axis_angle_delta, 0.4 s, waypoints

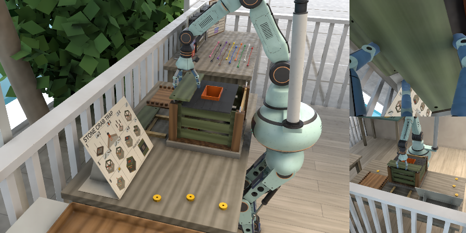R 457 0 282, 5 -1 -100, -50 86 -3, 111, tips 0 -57 148, 71 39 145, -46 22 149. Base. Camera 80 1581 951, 23 -85 -47, -96 -27 3

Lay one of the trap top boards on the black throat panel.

position: 0.0 0.0 -1.0; rotation: -0.06 0.95 -0.31 0.1; gripper: 9.6; thumb: 0.1 0.7 0.0; index: -3.4 -1.8 0.6; middle: 1.9 0.5 -0.2
